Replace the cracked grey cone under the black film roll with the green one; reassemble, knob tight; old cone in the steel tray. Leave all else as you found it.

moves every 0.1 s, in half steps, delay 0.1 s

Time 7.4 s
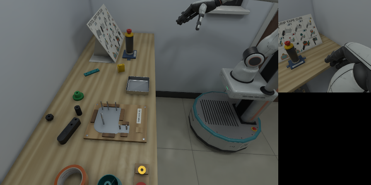C544 R582598516450577460442504581136t521485675i530648677m506649678r482650673l460647646e735562483

hold
B502502502
B509506507
B517511513
B526516520
B533522526
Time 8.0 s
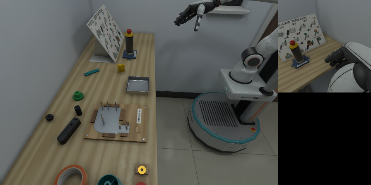C544 R576598509451576459439504579136t521485675i530648677m506649678r482650673l460647646e731562481

B540527531
B545531536
B549534540
B553536543
B555537544
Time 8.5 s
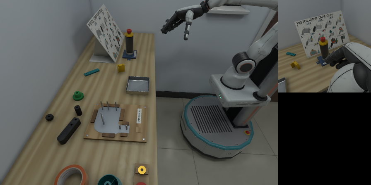C544 R550598475457577453429504571136t521484675i530648677m506649678r482650673l460647646e709562469

R500500500 B555538544
B554538543
B553537543
B549533540
B544530536
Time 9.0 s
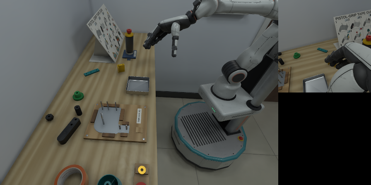C544 R524599427465577446419504558136t521484675i530648677m506649678r482650673l460647646e682562448

B539527531
B533522526
B525516520
B518511514
B509506507
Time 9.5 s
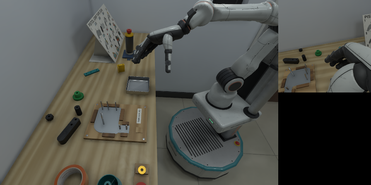C544 R513599397471577443413504549136t521484675i530648677m506649678r482650673l460647646e666562432

hold
hold
hold
hold
hold
Ri499500500m500497500
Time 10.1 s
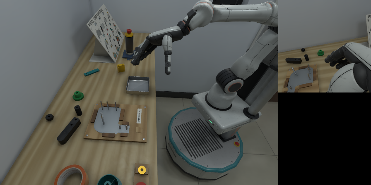C544 R512599395471577443413504549136t521484675i530648677m506649678r482650673l460647646e664562430

Ri497500500m500473498r500485502l500497502
Ri494500500m501438479r501441491l502469509
Ri493500499m502424446r502417458l509424494
Rm503447440r503432425l510415454
Rm502478458r502470436l506447436
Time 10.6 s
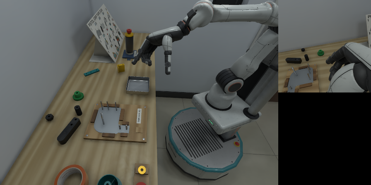C544 R512599395471577443413504549103t521484675i523645677m507572638r484572645l467586649e664562430

Rm501496484l501488453
Rm500499491r501500492l499502479
Ri500501500m500500494r501500497l501501493
R498496505500502500500t500506501i500496500l501500496
R496492514501504497500t500511501i500490500l501500498
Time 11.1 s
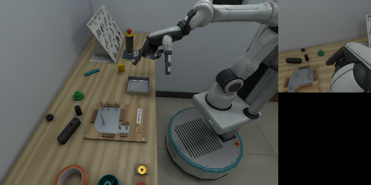C544 R512598395471577443413504549097t521485675i522643678m509562606r486557595l469555586e664562430

R492482526502508493500t500513501i500488500
R486474539501512491500t500513500i500489500
R483468553503518490500t500512500i500488500
R480464562504522488500t500512500i500488500
R478464569505524485500t500513500i500489500
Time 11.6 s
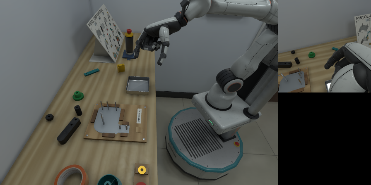C544 R509592405470580447420509559066t522505677i522623678m509562606r486557594l470555585e660560428

R477470574505526485500t500512500i500488500
R477476574504526488500t500511500i500495500
R479482573507528489500t500509500i500495500
R479490573507528489500t500503500
R479496573505528490500t500502500
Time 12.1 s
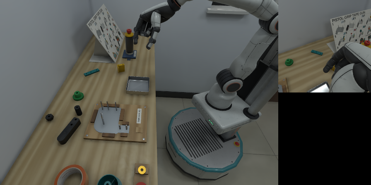C544 R503586426468585458439515577043t522522677i522611678m509562606r486557594l470555585e649558426

R483500572506530492500t500506499i500492499m500500498r500500498l500500498
R485504571506530494500t499501500i499499500m500500499r499500500l501500500
R485506571506530494500
R487508570506530494500m500500501r500500501l500500501
R487506570509530495500t500499500
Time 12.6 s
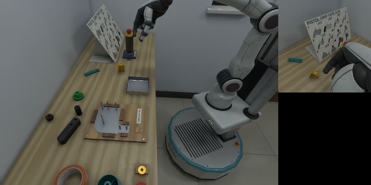C544 R498587446465589471463516592040t521524677i521608678m509562605r486557594l470555585e638557426

R489506570507530495500
R490508567508530497500
R490508567508530499500
R491506565508530499500
R494506566508530499500
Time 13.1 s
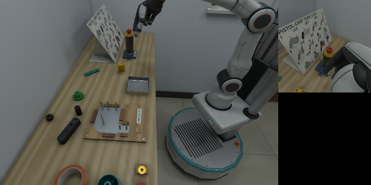C544 R495589466462591487491511599041t521523676i521609678m509562605r486557594l469555585e628557427

R495508563508530499500
R495508563507532502500
R494506561507530502500
R496506561509530501500
R498508560510530503500
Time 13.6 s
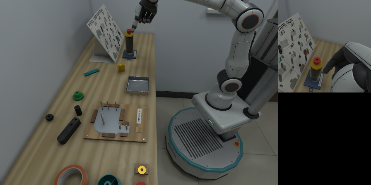C544 R494591485460592504519505598041t521523676i521609678m509562605r486557594l469555585e618558429

R497508558510528505500
R499506556510528503500
R499506551508526504500
R500504542508520504500
R501502532505514502500
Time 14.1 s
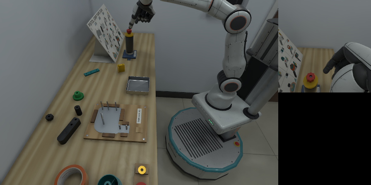C544 R493593501460589521544499590041t521523676i521609678m509562605r486557594l469555585e608561432

R502502516503510501500
hold
R502498499
hold
hold
hold
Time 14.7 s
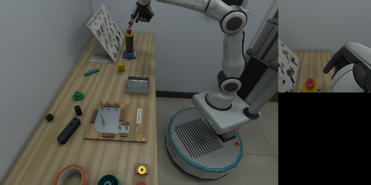C544 R493593505461588525549497587041t521523676i521609678m509562605r486557594l469555585e605562433

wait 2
R504498499
hold
R502496499
hold
R500500500t500504500i500496500
R498508505500498500500t500506500i500494500
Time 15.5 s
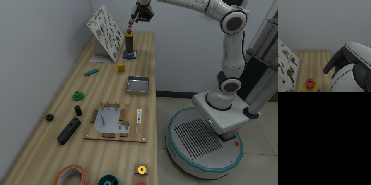C544 R493593504461588525549497587041t521523676i521609678m509562605r486557594l469555585e605562433

R491516512i500494500
R483530523500496500500t500505500i500495500
R475540530t500504499i500495499r500500499l501500499
R472546529500496500500t501512498i501487497m500500496r500501497l501501497
R476544521t501503500i500496500m500500501r500501500l501500500
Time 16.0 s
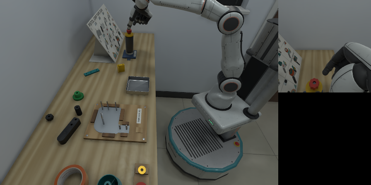C544 R489600509461589524547497588029t521531676i522601678m509562605r486557594l470555585e602563435

R484532514503498501500t500501501i499498501m500500501r500500501l500500501
R492520507t500499501i499500501
R499508503501500502500t500503500i500496500
Rt500504500i500495500
Rt500504500i500495500
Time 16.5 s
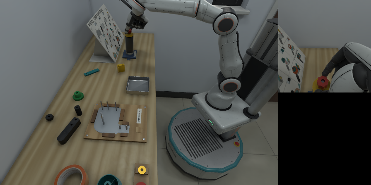C544 R485608513460589524545497589021t522536676i522595678m509561605r486557594l470555585e599564437

Rt500503501i500501500
Rt500503500
Rt500504500
Rt499505500
hold
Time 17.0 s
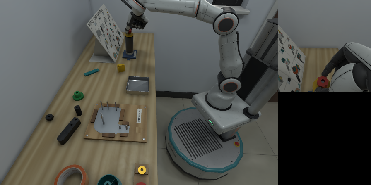C544 R485608513460588524545497589016t522542677i522595678m509562605r486557594l470555585e599564437

Rt500504500
Rt500503499i500496499
Rt501514496i501484496m500500497r500501497l500500497
Rt502525491i503474492m500499495r500500496l501500496
Rt503530489i505470490r500500496l501501496
Ri505471490m500500495r500500496l501501496
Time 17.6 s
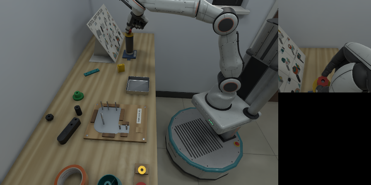C544 R485608513460588524545497589009t521547676i521593678m509561602r486557590l470555582e599564437

Ri505470490m500500495r500500496l501501496
R502496499m500500496r500501496
Rm500500496r499501496l500501497
Rm500500496r499501496l500501497
hold
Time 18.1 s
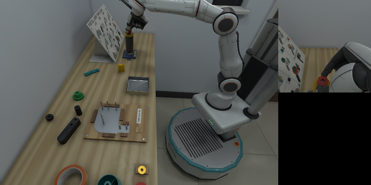C544 R485608513460589524545497589009t522547676i522593678m509561595r486558584l470557576e599564437

R502494499m500501496r500501497l500501497
hold
hold
R502494499500484500500m500502499r499502499l500501499
R503494501500470500500
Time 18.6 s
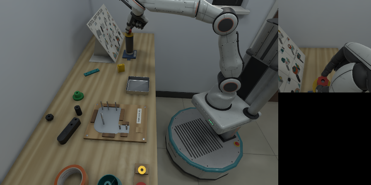C544 R485608513460589523544497590009t521547676i522593678m509563590r486559580l469559573e599565437

R503494503501464502500
R503494503501464502500
R501494502501464502500
R501494502501464502500
R501494502501464502500
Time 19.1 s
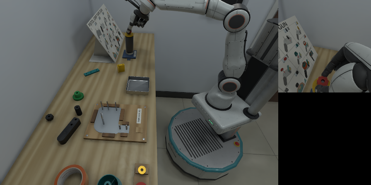C544 R485608513455589509514497599010t523547676i521593678m509564589r485560580l469560572e610560436

R499494503500464500500
R499496503500464500500
R499496503501464502500
R501496502499466503500
R499496503499466503500
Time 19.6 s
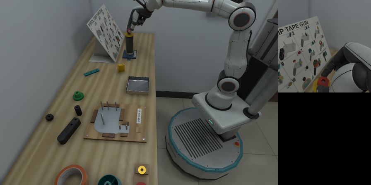C544 R485608513455589494480497598010t520547676i522593678m509564589r485560580l469560572e616559436

R499496503501466502500
R499496503501466502500
R496496501501464502500
R496496501501466502500
R496496499501480502500
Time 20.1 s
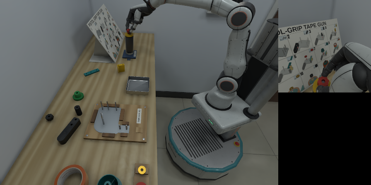C544 R485608514459589479450497587010t520547676i522592678m509564589r485560580l469560572e616559439

hold
hold
R501498497500500500500
hold
R499498498
hold
R501498497t505530489i504471490r500501499
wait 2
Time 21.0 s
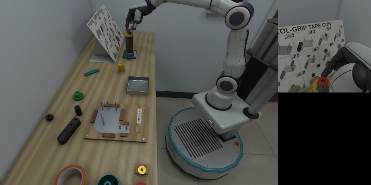C544 R485608514461589477445497584010t520547676i522592678m509564589r485560580l469560572e616560440

hold
hold
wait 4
R499498498500494500500t503517495i502484495r501500500l499500500
R497496499501490502500t500502500i500498500
R497496499499492503500t500499500i500501500
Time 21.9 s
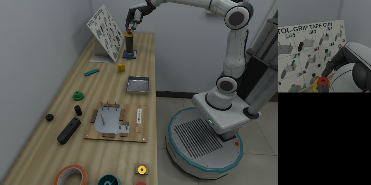C544 R485608514461589476443497582011t521546676i521593678m509564589r486561579l468560572e615560441

Rt500499500i500501500
Rt500499500i500502500r499500500l501500500
Rt501499500i500502500
R499500509500506500500t501492500i500505500m500500503r499498503l502498503
R499502522500512500500t502491500i500503500m500498509r500497509l501498504
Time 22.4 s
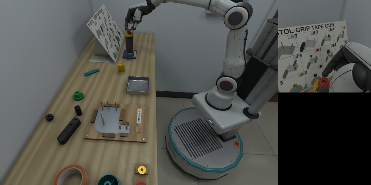C544 R485608514461588475441497581016t520543677i521596678m509564589r486561579l468559572e615560442

R508502529502510499500t501493499i500501500m500499508r500499507l501497508
R518502534502508499500t500497499i500498500m500499505r500499504l501499504
R512498538501508502500m500500503r500500503l501500502
R497498539500508500500t499505499m500500503l501500502
R479498531500508500500t500508499m499500503r500500503
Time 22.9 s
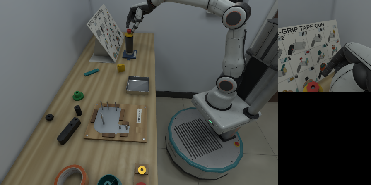C544 R486608523458588478449497586031t521527677i521598678m509562599r486558588l469557579e614561443

R466500518500508500500t502510499m499500503r500500503l500500502
R460500500503508501500t506512500m500500503r500500503l500500502
R459502481501508502500t510510500m500500503l500500502
R472500463501508502500t510503501m500500503r500499502l501500502
R486500454501510502500t509496502m500500503
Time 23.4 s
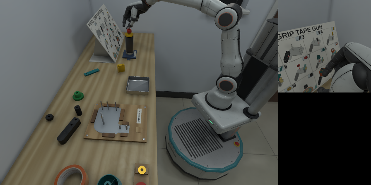C544 R479608526458589481454497589013t519545675i521597678m509562603r486558593l469556583e607563447

R507500453500510500500t505490503l501499501
R524502460500508500500t501487503l500499501
R537502474500508500500t496486502
R545502490500506500500t493488501
R544500510502506499500t492492500
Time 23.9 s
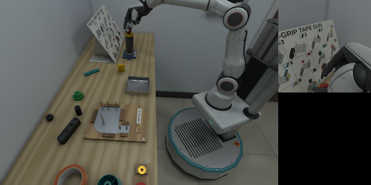C544 R482608516456588485462497592023t529535677i521597678m509562605r486557594l470555584e613560440

R535498526501506497500t492497500
R519498536499506498500t495501500
R503498539500508500500t496505499
R486500533500508500500t499506499
R472498523500508500500t501508499
